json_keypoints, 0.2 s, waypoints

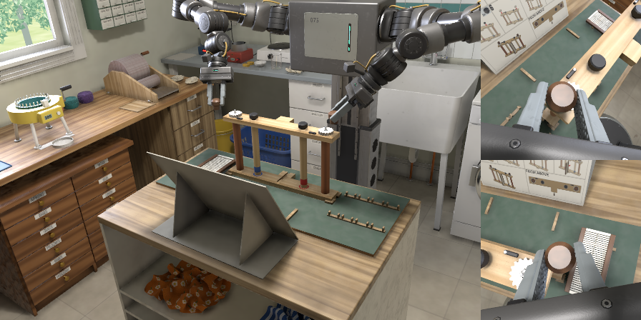R 548 -226 299, 50 26 -82, 46 -89 0, 32. L 514 206 312, 36 -61 -71, -86 -51 0, 32. Base. Camera 1664 754 826, -69 -56 -46, -59 80 -8
{"right": {"points": [488.0, -257.0, 397.9, 536.3, -202.7, 299.0, 560.6, -249.0, 299.2]}, "left": {"points": [470.7, 278.8, 396.6, 491.5, 192.3, 311.9, 536.6, 219.1, 311.9]}, "base": [0.0, 0.0, 0.000]}

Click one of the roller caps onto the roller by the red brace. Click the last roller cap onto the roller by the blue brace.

{"right": {"points": [462.7, -224.6, 410.9, 516.2, -181.9, 311.8, 526.2, -199.3, 311.7]}, "left": {"points": [464.0, 253.1, 388.4, 498.6, 174.6, 303.9, 515.8, 184.8, 303.8]}}
